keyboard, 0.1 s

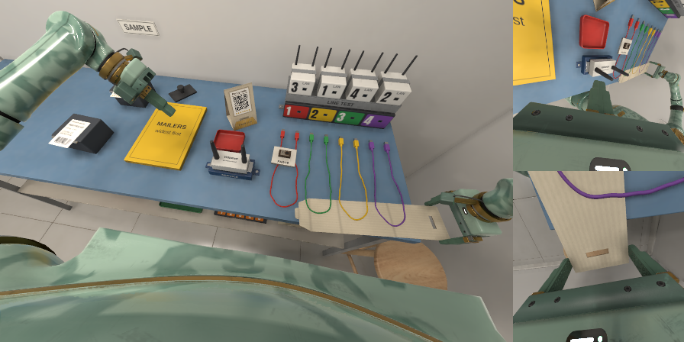R 543 553 137, 1 100 1, 6 -1 100, 103. L -239 359 392, 62 77 -15, 75 -64 -18, 0. Base. Camera 1365, 0 87 49, 100 0 0

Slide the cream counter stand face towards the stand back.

R> s10 e1 x2
